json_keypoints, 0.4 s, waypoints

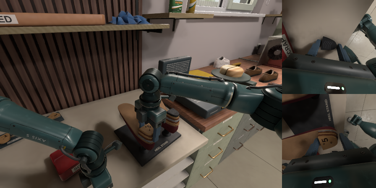R 461 -28 955, -1 1 -100, -78 -62 0, 66. L 331 131 833, 0 0 -100, -79 -61 0, 55. Base. Head 0 30. Camera 120 0 1316, 87 0 -50, 0 -100 0
{"right": {"points": [461.8, -28.6, 1075.3, 494.9, -0.7, 955.3, 427.1, -54.3, 955.3]}, "left": {"points": [331.9, 131.0, 952.6, 301.7, 108.0, 832.7, 361.1, 154.2, 832.5]}, "base": [0.0, 0.0, 0.000], "head": [0.001, 0.524]}

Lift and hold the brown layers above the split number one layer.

{"right": {"points": [461.3, -28.3, 1071.7, 488.2, -5.4, 951.8, 432.9, -49.1, 951.7]}, "left": {"points": [332.0, 130.7, 952.6, 302.1, 107.7, 832.6, 361.2, 154.4, 832.6]}, "base": [-0.4, 0.2, 0.000]}
